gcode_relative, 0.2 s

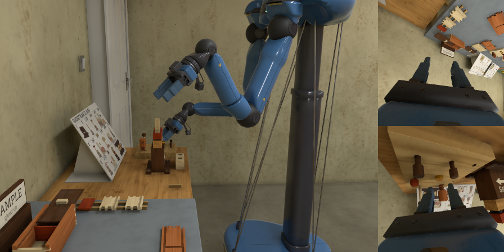R 577 -118 74, 66 38 -64, -50 87 0, 36. L 543 484 387, 66 39 -64, -50 87 1, 52. Base. Camera 499 1584 540, -4 -97 -23, -100 4 0

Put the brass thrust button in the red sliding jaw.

T1 G91 G1 X6.0 Y2.8 Z-14.8
